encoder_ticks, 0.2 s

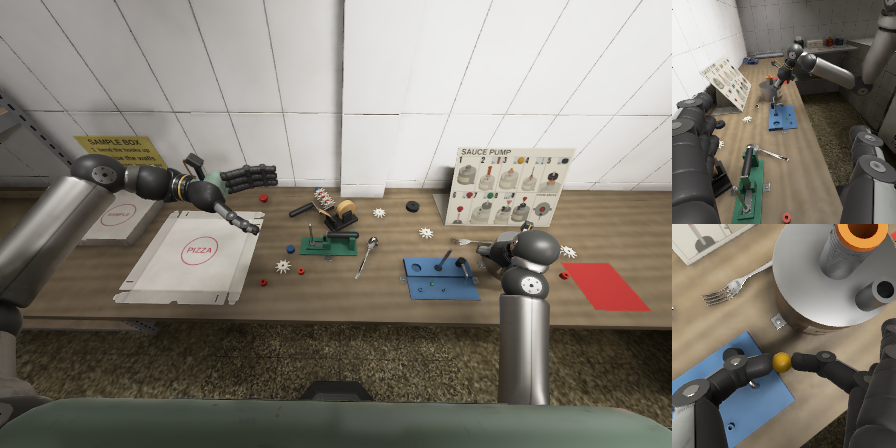R joints -2 12 19 120 10 -92 95, 496 -481 979, 41 -33 -85, -53 -85 7, 14, tips 0 -19 129, 23 92 138, 0 13 130, -23 92 138. L joints 38 59 -26 101 -64 51 124, 493 171 1218, -7 -99 -14, -98 9 -15, 126, tips 0 76 145, 23 -74 147, 0 -74 147, -23 -74 147. Torso joints 836. Base. Camera 132 2 1559, 65 1 -76, 1 -100 0
2028,2188,2266,3413,2161,997,3129,14,0,-19,129,23,92,138,0,13,130,-23,92,138,2485,2722,1751,3193,1315,2629,3460,126,0,76,145,23,-74,147,0,-74,147,-23,-74,147,836,0,0,2048

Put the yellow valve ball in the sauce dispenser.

2110,2203,2315,3357,2155,962,3081,0,0,-17,127,23,92,137,0,10,128,-23,97,134,2484,2722,1752,3194,1315,2629,3461,126,0,76,145,23,-74,147,0,-74,147,-23,-74,147,836,0,0,2048
